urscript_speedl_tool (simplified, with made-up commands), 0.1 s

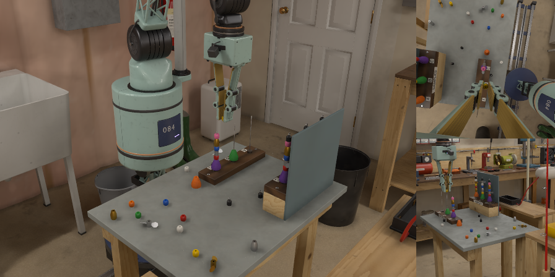R 54 484 1200, -2 100 -1, -73 -1 69, 15. Camera 682, 0 43 90, 100 -1 0

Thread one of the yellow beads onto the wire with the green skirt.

speedl(in_tool([-0.092, -0.042, 0.011, 0.00, 0.00, 0.00]), a=5)
rq_move(240)
